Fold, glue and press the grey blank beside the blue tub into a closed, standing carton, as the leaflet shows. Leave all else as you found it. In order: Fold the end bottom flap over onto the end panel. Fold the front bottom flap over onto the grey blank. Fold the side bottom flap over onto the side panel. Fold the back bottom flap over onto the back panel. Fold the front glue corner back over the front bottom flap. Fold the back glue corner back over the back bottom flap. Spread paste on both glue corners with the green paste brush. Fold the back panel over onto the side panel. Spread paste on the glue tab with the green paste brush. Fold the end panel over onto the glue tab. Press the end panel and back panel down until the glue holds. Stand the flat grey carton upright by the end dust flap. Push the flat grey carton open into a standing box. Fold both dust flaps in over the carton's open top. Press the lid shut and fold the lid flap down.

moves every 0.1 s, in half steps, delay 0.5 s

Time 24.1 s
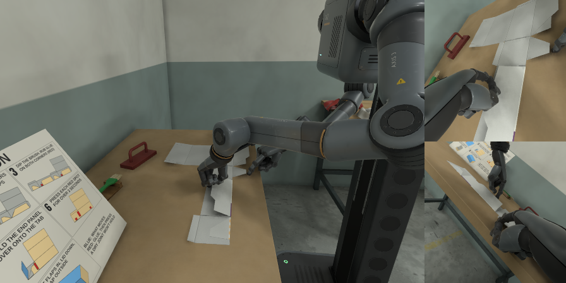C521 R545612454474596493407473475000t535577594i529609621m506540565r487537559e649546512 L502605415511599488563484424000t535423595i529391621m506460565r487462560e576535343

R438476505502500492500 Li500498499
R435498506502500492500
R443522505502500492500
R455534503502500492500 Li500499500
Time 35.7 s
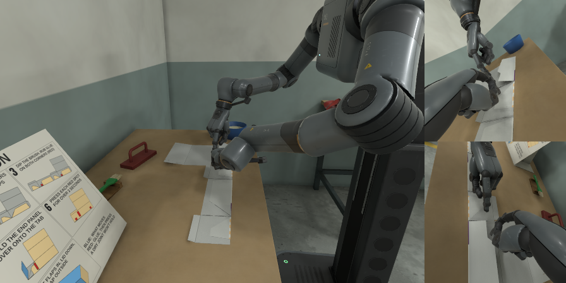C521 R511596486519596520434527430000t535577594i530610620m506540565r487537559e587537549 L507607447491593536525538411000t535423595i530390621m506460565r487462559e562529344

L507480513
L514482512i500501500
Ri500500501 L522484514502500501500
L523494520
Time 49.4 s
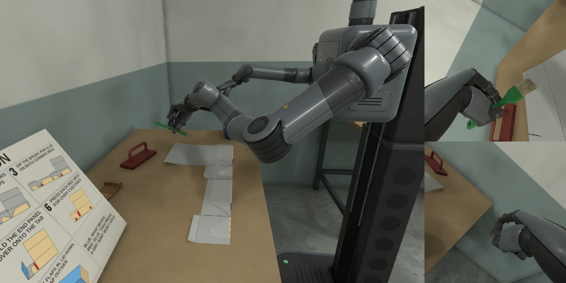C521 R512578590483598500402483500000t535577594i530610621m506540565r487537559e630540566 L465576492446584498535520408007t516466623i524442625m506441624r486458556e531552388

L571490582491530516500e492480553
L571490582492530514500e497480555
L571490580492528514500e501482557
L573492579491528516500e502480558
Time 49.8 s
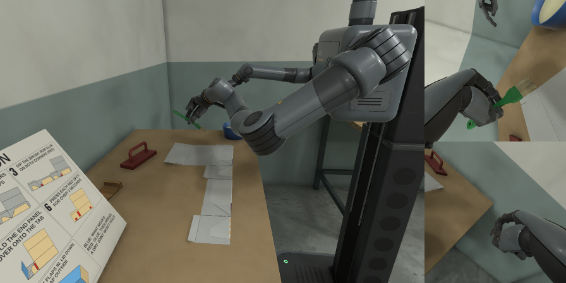C521 R512578590483598500402483500000t535577594i530610621m506540565r487537559e630540566 L480574510437577505512517402007t516466623i524442625m506441624r486458556e530551398

L578492579491528516500e505478562
L574492577492528514500e509476562
L565494565493524512500e511478554
L535496535
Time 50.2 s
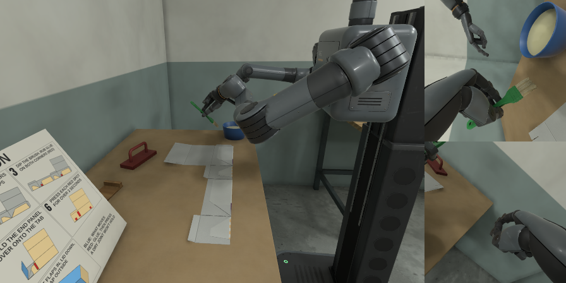C521 R512578590483598500402483500000t535577594i530610621m506540565r487537559e630540566 L493572526431571514492511401007t516466623i524442625m506441624r486458556e529548407

hold
hold
hold
Lt503481493i499512495r500499500
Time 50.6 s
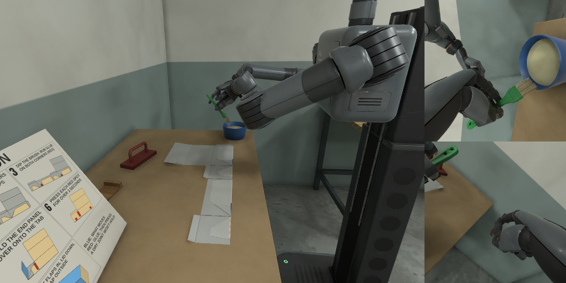C521 R512578590483598500402483500000t535577594i530610621m506540565r487537559e630540566 L511570546427563525469501405007t516466623i524442625m506441624r486458556e531542423

L502498501
hold
L500498500
hold
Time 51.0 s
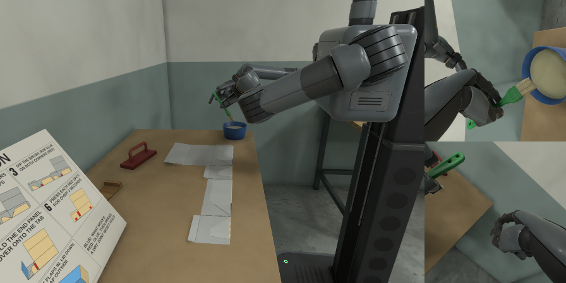C521 R512578589483598500402483500000t535577594i530610621m506540565r487537559e630540566 L514569548426562527466500406007t516466623i524442625m506441624r486458556e532542424

hold
hold
R502500501 L515532506e502498505
L526566510e503496511
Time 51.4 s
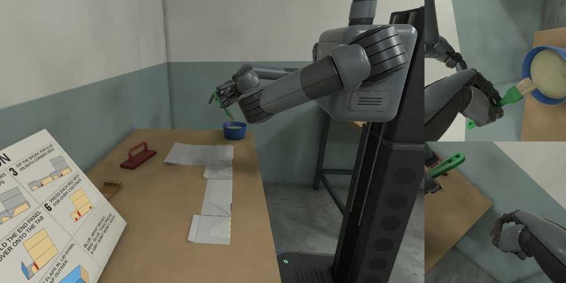C521 R512578590483598500402483500000t535577594i530610621m506540565r487537559e630540566 L514569548426562527466500406007t517466623i524443625m506442624r486457556e532542424

L523582508e505496512
L510580503e506498510
L503550499e503500506
L501516498
R499498497
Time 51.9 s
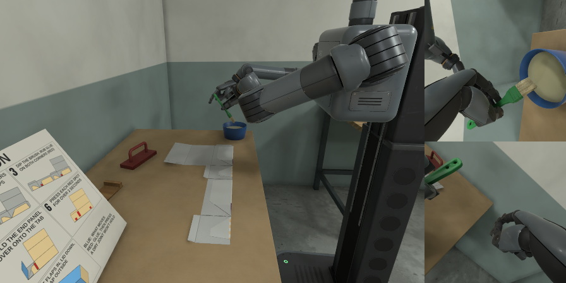C521 R513578590482598500402482500000t535577594i530610621m506540565r487537559e630541566 L517576550426562527466500406007t517466623i524443625m506442624r486457556e532541426

hold
L498500499
L498496499
L498478499e486474501
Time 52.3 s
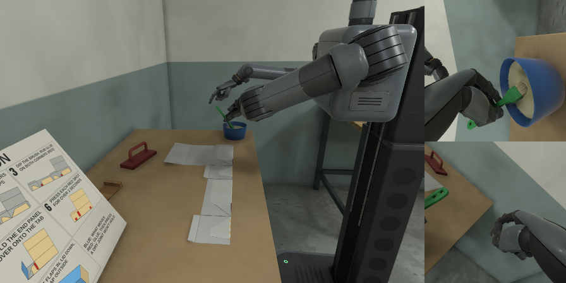C521 R513578590483598500402483500000t535577594i530610621m506540565r487537559e630540566 L518587550426562527466500406007t517466623i524443625m506442624r486457556e533541427

L497458501e477454504
L495448502e482462499
L495446502
L496448500
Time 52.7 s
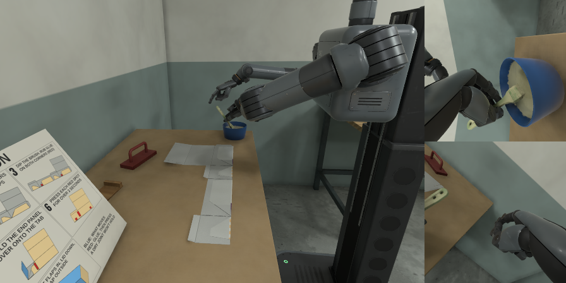C521 R513578590483598500402483500000t535577594i530610621m506540565r487537559e630540566 L518586550426562527466500406007t517466623i524443625m506442624r486457556e533541427

L495450493
L487472457499492497500
L477496417498482495500
L475508395499478493500
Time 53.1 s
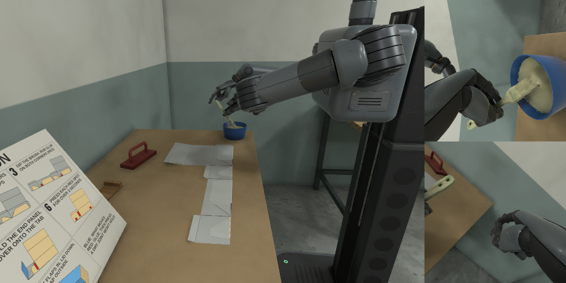C521 R513578590483598500402483500000t535577594i530610621m506540565r487537559e630540566 L517578550426562527466500406007t517466623i524443625m506442624r486457556e530535427

L474510390499478493500
L475512391499478493500e485510414
L476512394498478492500
L476512394498476492500
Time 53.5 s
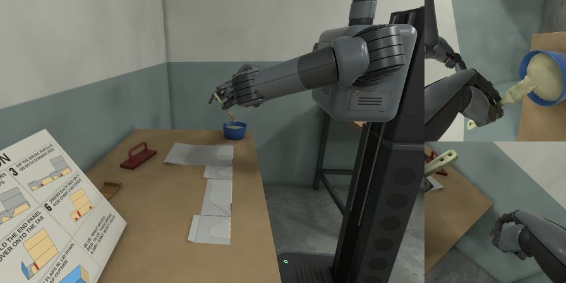C521 R513578590482598500402482500000t535577594i530610621m506540565r487537559e630540566 L514570542426563522471500404007t517466623i524443625m506442624r486457556e525531420

R502500501 L476510394498476492500
L477510392498478495500
L477510392498478495500e509498412
R498500499 L477512392498478492500e513492414
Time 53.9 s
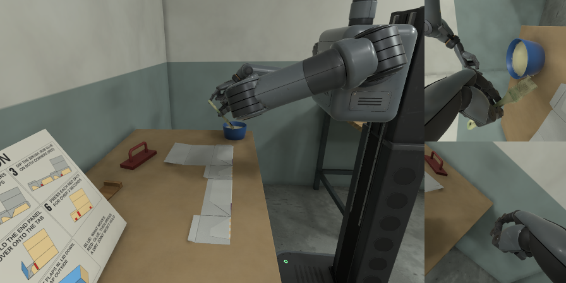C521 R512578589482598500402482500000t535577594i530610621m506540565r487537559e630540566 L509572521427567513485502401007t517466623i524443625m506442624r486457556e522534405

L476516394498478492500e521494416
L481534410498480495500e527506430
L487550432498484495500
L495538463
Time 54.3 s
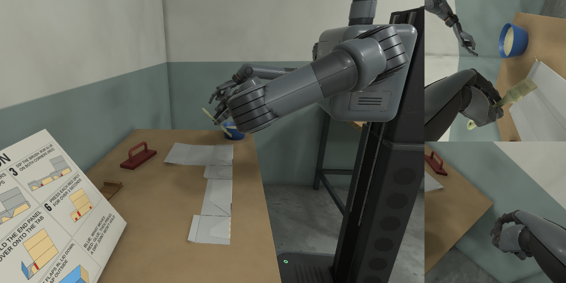C521 R513578590482598500402482500000t535577594i530610621m506540565r487537559e630540566 L504574498429571501501502400007t517466623i524443625m506442624r486457556e522536387

R502500501
hold
hold
hold
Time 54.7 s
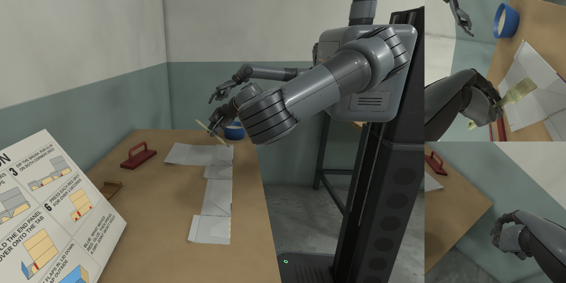C521 R512578590483598500402483500000t535577594i530610621m506540565r487537559e630540566 L499580477433574490515501401007t517466623i524443625m506442624r486457556e526535369

hold
hold
hold
hold
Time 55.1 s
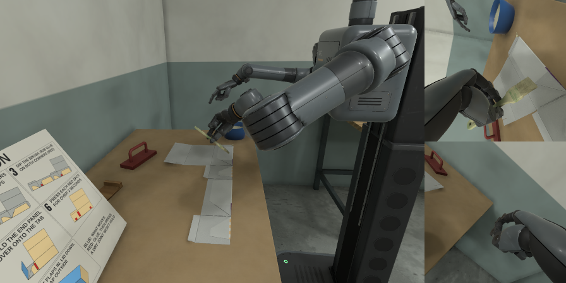C521 R513578590482598500402482500000t535577594i530610621m506540565r487537559e630540566 L499583474434575489517500401007t517466623i524443625m506442624r486457556e528537366

hold
hold
hold
hold
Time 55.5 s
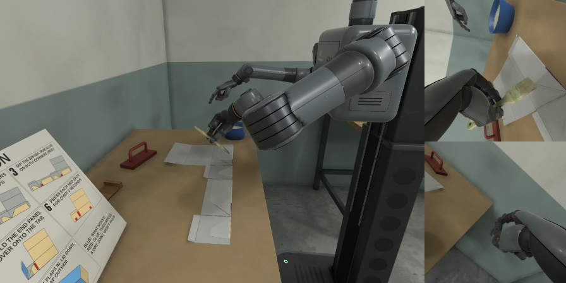C521 R513578590483598500402483500000t535577594i530610621m506540565r487537559e630540566 L499583474434575489517500401007t517466623i524443625m506442624r486457556e528537366

hold
hold
hold
hold
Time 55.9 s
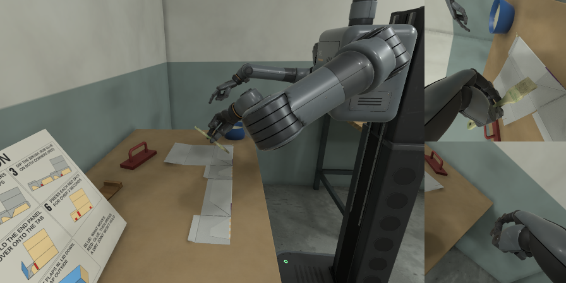C521 R513578590483598500402483500000t535577594i530610621m506540565r487537559e630540566 L499583474434575489517500401007t517466623i524443625m506442624r486457556e528537366

L504528509
L508552518
L506554515t504481494m500508497
L501540503
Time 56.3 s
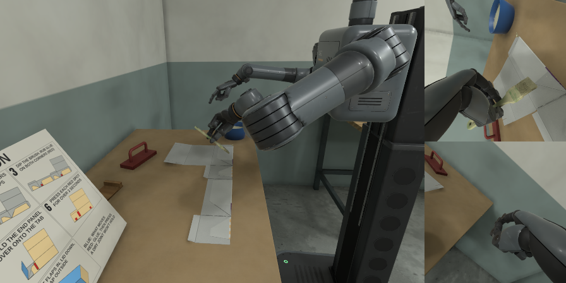C521 R513578590483598500402483500000t535577594i530610621m506540565r487537559e630540566 L499583474434575489517500401007t517466623i524443625m506442624r486457556e528537366

L500522488
L503508479
L504500475e504490480
L504500480
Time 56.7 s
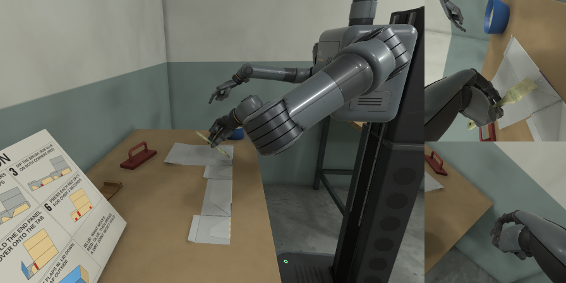C521 R513578590483598500402483500000t535577594i530610621m506540565r487537559e630540566 L500591476435575488517500402007t517466623i524443625m506442624r486457556e529542369

L498500499
L494500519
L491500529
L495500527
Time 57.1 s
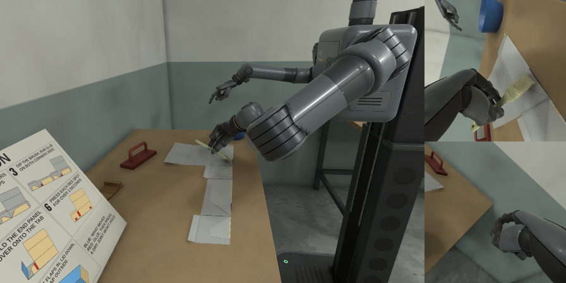C521 R513578590483598500402483500000t535577594i530610621m506540565r487537559e630540566 L500594474434575488517500402007t518466624i524442625m506442625r486457556e531543367

L499500506
L503498481
R499498497 L504500468
L504500472
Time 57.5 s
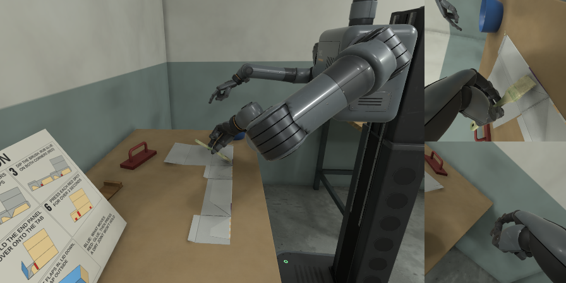C521 R513578590482598500402482500000t535577594i530610621m506540565r487537559e630540566 L499594475434575488517500401008t517466624i524443625m506442625r486457556e530542368

L499500493
L495500518t502481493
L493500530
R501500503 L494500528e487500527
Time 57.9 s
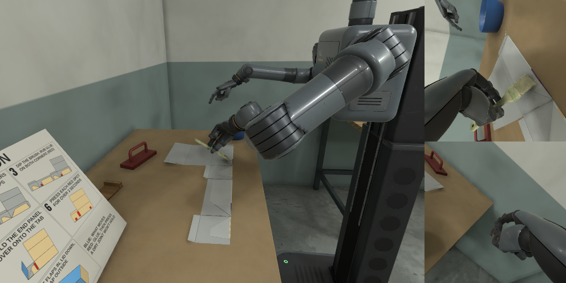C521 R513578590483598500402483500000t535577594i530610621m506540565r487537559e630540566 L499594474434575488517500401007t518466624i524442625m506442625r486457556e530543368

L497500505
L503498481
L506498469
R499498497 L505500471
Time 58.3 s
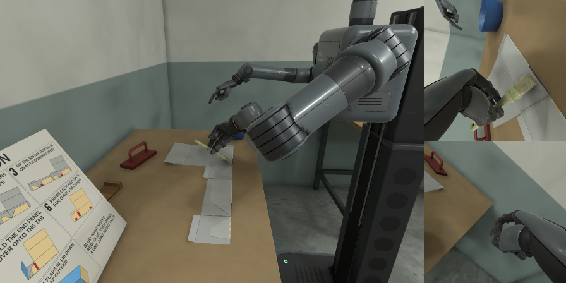C521 R512578589482598500402482500000t535577594i530610621m506540565r487537559e630540566 L499594474435575489517500401007t517466624i524443625m506442625r486457556e531542366

L499502493
L495502518
L493500530
R502502501 L495494529
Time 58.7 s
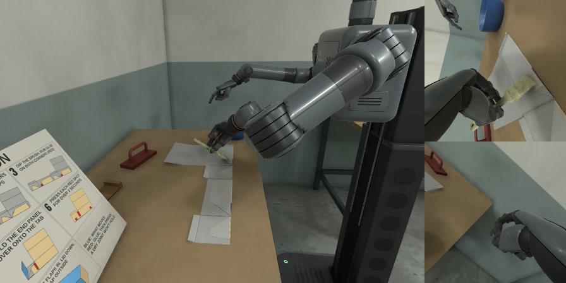C521 R513578590483598500402483500000t535577594i530610621m506540565r487537559e630540566 L499594474434575489517500401007t517466624i524443625m506442625r486457556e531542366

L496470516
L497448496e487470495
L499458456500492500500e502470462
L498484419500486500500e522480435
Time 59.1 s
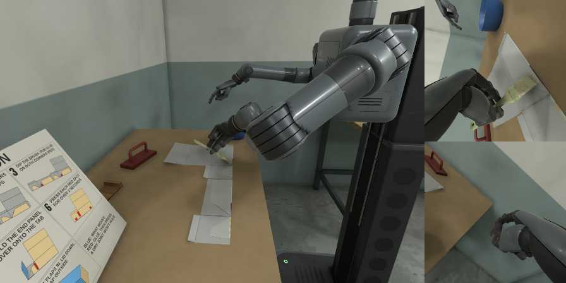C521 R512578590483598500402483500000t535577594i530610621m506540565r487537559e630540566 L498594475435575489517500401007t517466624i524443625m506442625r486457556e530542368

L497496401500482500500e535484423
R499498497 L497498398500482500500e539480424
L497496401500482500500e544474428
L497498401497482501500e547472430
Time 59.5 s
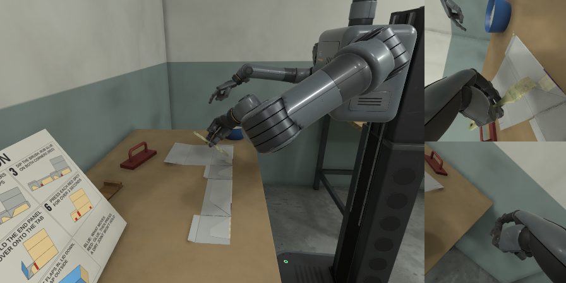C521 R513578590483598500402483500000t535577594i530610621m506540565r487537559e630540566 L497587474435575487519500402007t517466624i524443625m506442625r486457556e529538366

L496498402497482501500e549468436
R502500501 L498498403500482500500i499511496m500508495e551460439
L499496402500482500500
L499498402498482499500
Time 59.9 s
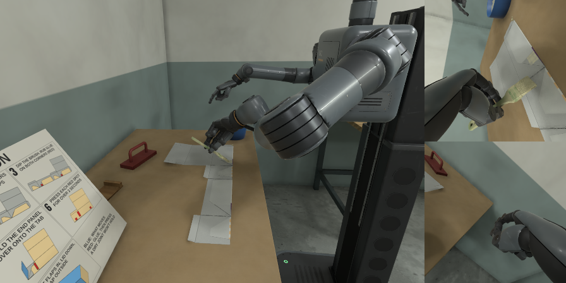C521 R512578589483598500402483500000t535577594i530610621m506540565r487537559e630540566 L497586452437575480531501405007t517466624i524443625m506442625r486457556e537534350

L497498401498482499500
L497498401500480500500
R498500499 L499498402500482500500
L500498400499482502500
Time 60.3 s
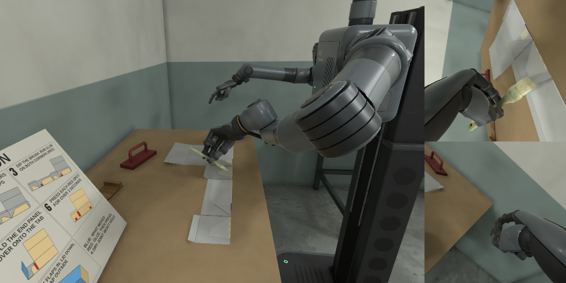C521 R513578590482598500402482500000t535577594i530610621m506540565r487537559e630540566 L496585430440575471543500410007t517466624i524442625m506442624r486457556e548525336

L499496402497482501500
L498498408498482499500
L499498443
L501500478500496500500
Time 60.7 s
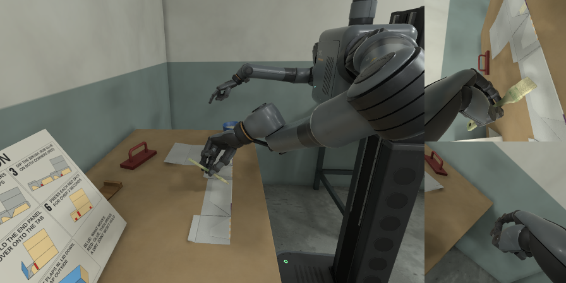C521 R513578590483598500402483500000t535577594i530610621m506540565r487537559e630540566 L496585409445575464555500417007t517466623i524442625m506442624r486457556e562513327

R502500501 L498500499
L499500502t502481493m500507497
hold
R498500499
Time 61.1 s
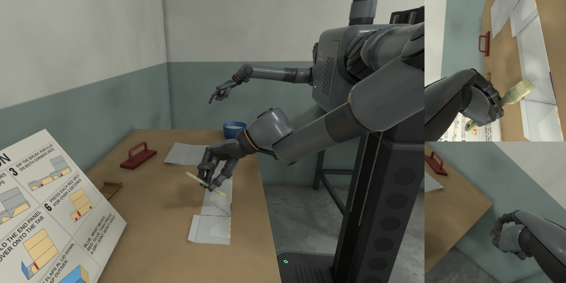C521 R512578589482598500402482500000t535577594i530610621m506540565r487537559e630540566 L495585391449574457564500423007t517466623i524442625m506442623r486457556e570503324

hold
hold
hold
L496524511
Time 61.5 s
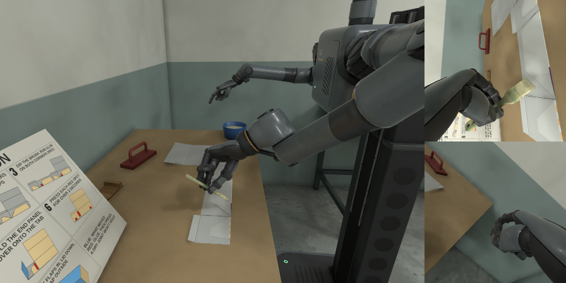C521 R513578590483598500402483500000t535577594i530610621m506540565r487537559e630540566 L495585390449574457564500423007t517466623i524442625m506442623r486457556e571501324

L493546521e468550505
L492550514
L495538502
L506522489
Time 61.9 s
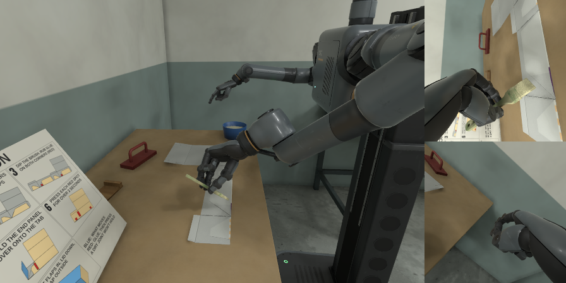C521 R512578590483598500402483500000t535577594i530610621m506540565r487537559e630540566 L495585390449574457564500423007t517466623i524442625m506442624r486457556e571501324

L513506484
L515500481
L513500484
L499500497
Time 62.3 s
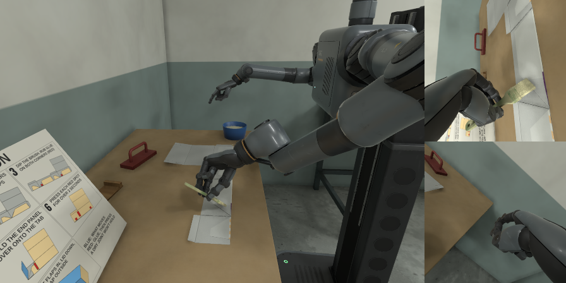C521 R512578590483598500402483500000t535577594i530610621m506540565r487537559e630540566 L494594393449574457564500423007t517466623i524442625m506442624r486457556e566510325

L486500513
L480500521
R502500501 L481500519
L495500504
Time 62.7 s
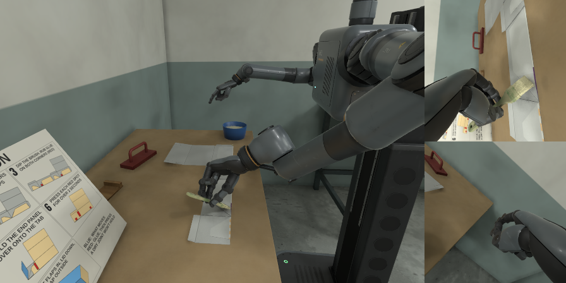C521 R513578590482598500402482500000t535577594i530610621m506540565r487537559e630540566 L497595389449574457564500423007t517466623i524442625m506442624r486457556e569508324

L511500488
L520500477
R498498499 L518500476
R498500499 L503500495
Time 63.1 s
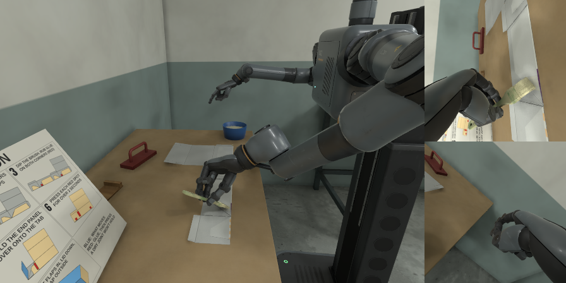C521 R513578590483598500402483500000t535577594i530610621m506540565r487537559e630540566 L493595393449575457564500423007t516466623i524443625m506441624r486457556e566511325

L486500513
L479500522
R501500503 L481500519
L495500504
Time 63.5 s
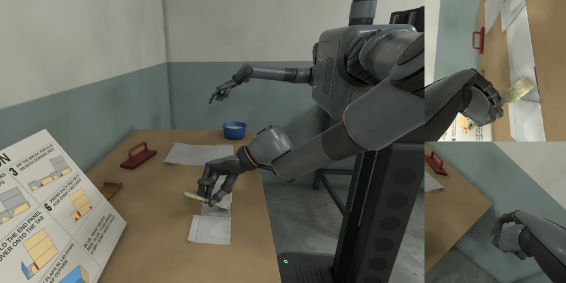C521 R513578590482598500402482500000t535577594i530610621m506540565r487537559e630540566 L496595389449574457564500423007t516466623i524443625m506441624r486457556e569508324

L511500488
R499498497 L520498477
L518500476
L501500494
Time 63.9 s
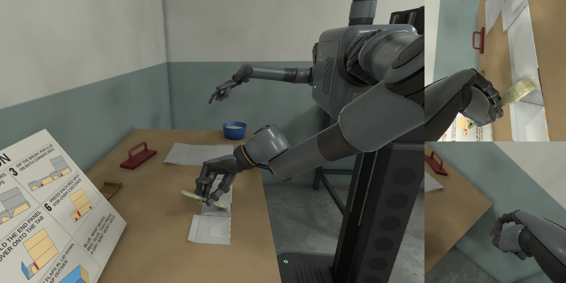C521 R513578590483598500402483500000t535577594i530610621m506540565r487537559e630540566 L493595393449575457564500423007t516466623i524443625m506441624r486457556e566511325

L486502513
L479500522
R502502501 L481496522
R502500501 L489470512
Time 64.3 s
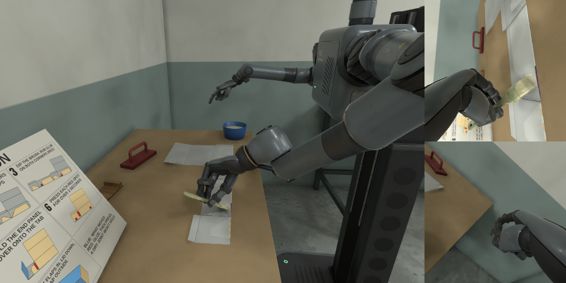C521 R513578590482598500402482500000t535577594i530610621m506540565r487537559e630540566 L496594389449574457564500423007t516466623i524443625m506441624r486457556e569508324

L498446504
L503446499
R500500500 L501460498
R498500499 L499478497
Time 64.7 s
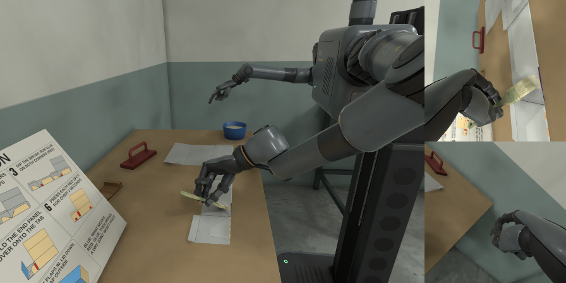C521 R512578590483598500402483500000t535577594i530610621m506540565r487537559e630540566 L493595392449575457564500423007t516466623i524443625m506441624r486457556e567510324

hold
L500500500
hold
hold
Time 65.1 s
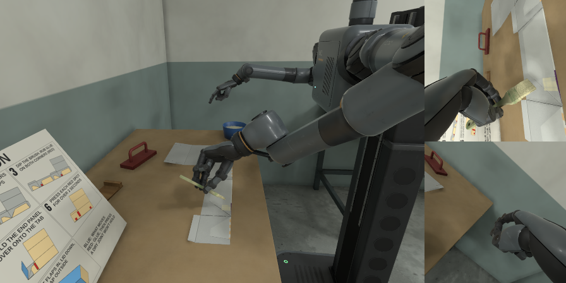C521 R513578590482598500402482500000t535577594i530610621m506540565r487537559e630540566 L492584393449574457564500423007t516466623i524443625m506441624r486457556e569504324

hold
Lt504481493
hold
hold
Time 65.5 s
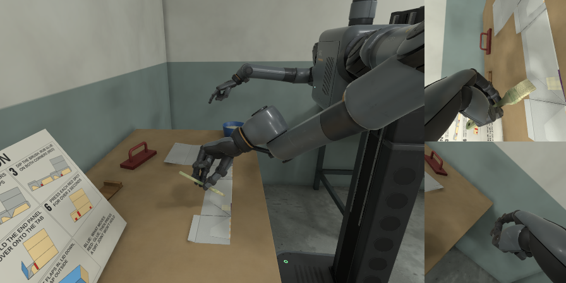C521 R512578590483598500402483500000t535577594i530610621m506540565r487537559e630540566 L492583393449575457564500423007t516466623i524443625m506441624r486457556e569503324

L509520505
L523546512
L521554512
L510546503e485530503
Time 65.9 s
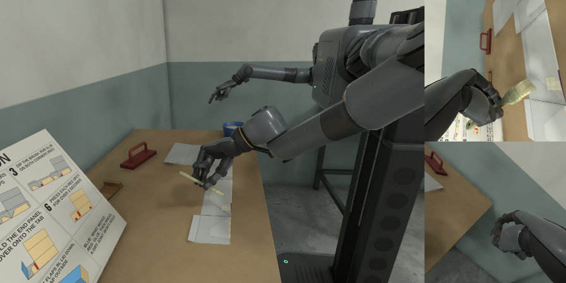C521 R512578590483598500402483500000t535577594i530610621m506540565r487537559e630540566 L492583393449574457564500423007t517466623i524443625m506442624r486457556e569503324

L506528494
L508510489
L513502484
L513500484
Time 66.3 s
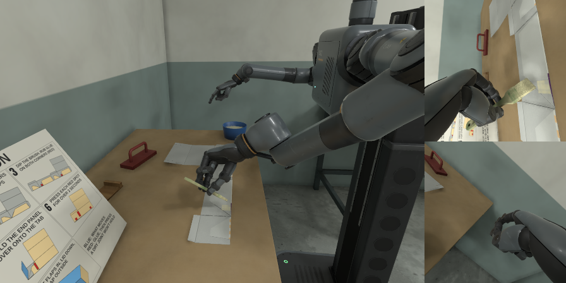C521 R512578590483598500402483500000t535577594i530610621m506540565r487537559e630540566 L495591394449574457564500423007t517466623i524443625m506442624r486457556e567510324

L507500492
L493500505
L486500513
L485500515
